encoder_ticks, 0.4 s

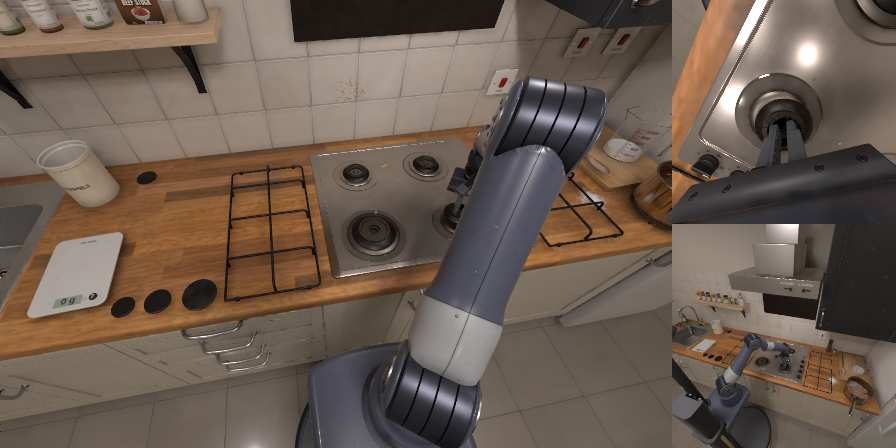R joints 35 48 74 0 59 2, 484 -299 53, -1 0 -100, 60 80 -1, 11. Torso joints 566. Base. Head -10 52. Camera 15 139 675, 61 -11 -79, -17 -99 0
2447,2592,2886,2044,2722,2070,11,566,0,0,2048,1935,2639

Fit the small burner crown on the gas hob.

2457,2609,2892,2042,2699,2061,14,566,0,0,2048,1935,2639
